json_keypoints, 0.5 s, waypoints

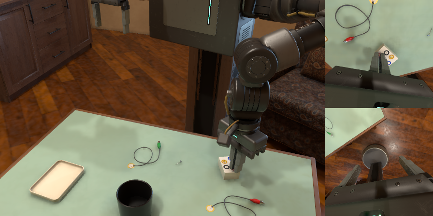R 353 -158 1070, 0 0 -100, 0 -100 0, 110. L 482 356 837, 0 0 -100, -34 -94 0, 5. Base. Camera 1051 525 1371, -69 -48 -54, -57 82 0
{"right": {"points": [353.4, -157.9, 1189.8, 353.5, -92.7, 1069.8, 353.3, -222.7, 1069.7]}, "left": {"points": [481.6, 356.2, 957.0, 477.4, 344.5, 837.1, 485.9, 367.8, 837.0]}, "base": [0.0, 0.0, 0.000]}

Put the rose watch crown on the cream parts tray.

{"right": {"points": [353.5, -157.8, 1189.7, 353.6, -92.7, 1069.8, 353.4, -222.7, 1069.7]}, "left": {"points": [481.5, 356.1, 986.0, 477.1, 343.9, 866.0, 485.9, 368.2, 866.0]}, "base": [0.2, 0.0, 0.000]}
